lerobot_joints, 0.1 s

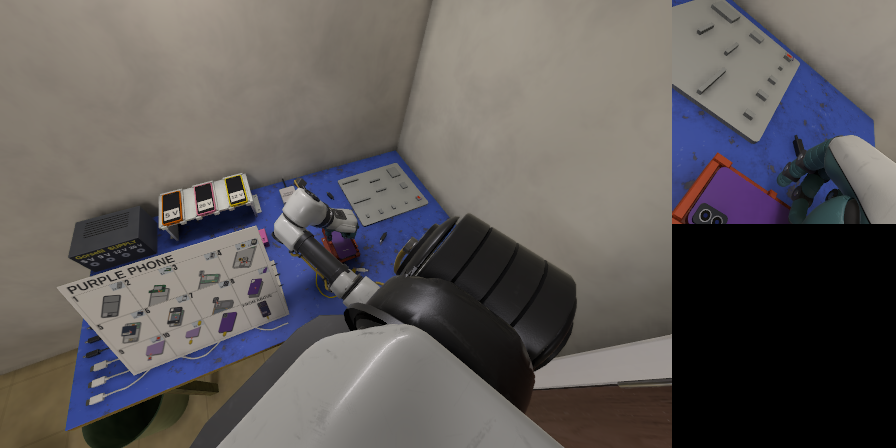R joints 2 8 98 -28 -114 106, 320 -376 73, 0 1 -100, -43 -90 -1, 45, tips 14 10 126, 21 87 128, 5 53 111, -10 40 66, -22 39 60. Torso joints 444. Base. Head -47 55. Camera 40 -56 736, 39 -42 -82, -73 -68 0
{"j1.pos": 2.2, "j2.pos": 7.6, "j3.pos": 98.1, "j4.pos": -28.1, "j5.pos": -113.7, "j6.pos": 105.7, "grip.pos": 46, "thumb_x.pos": 14.5, "thumb_y.pos": 10.4, "thumb_z.pos": 126.4, "index_x.pos": 20.8, "index_y.pos": 86.6, "index_z.pos": 128.0, "middle_x.pos": 5.1, "middle_y.pos": 53.3, "middle_z.pos": 110.7, "ring_x.pos": -10.0, "ring_y.pos": 39.8, "ring_z.pos": 65.6, "little_x.pos": -21.6, "little_y.pos": 39.1, "little_z.pos": 59.6, "t1.pos": 443.9, "forward.pos": 0.0, "left.pos": 0.0, "turn_left.pos": 0.0, "pan.pos": -46.8, "tilt.pos": 55.1}

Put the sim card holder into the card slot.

{"j1.pos": 2.2, "j2.pos": 7.6, "j3.pos": 98.1, "j4.pos": -28.1, "j5.pos": -113.6, "j6.pos": 105.7, "grip.pos": 73, "thumb_x.pos": 15.5, "thumb_y.pos": -12.6, "thumb_z.pos": 123.4, "index_x.pos": 15.8, "index_y.pos": 105.6, "index_z.pos": 124.0, "middle_x.pos": 6.1, "middle_y.pos": 44.3, "middle_z.pos": 79.7, "ring_x.pos": -10.1, "ring_y.pos": 39.9, "ring_z.pos": 64.8, "little_x.pos": -21.1, "little_y.pos": 38.6, "little_z.pos": 59.1, "t1.pos": 443.9, "forward.pos": 0.1, "left.pos": 0.0, "turn_left.pos": 0.0, "pan.pos": -46.8, "tilt.pos": 55.1}
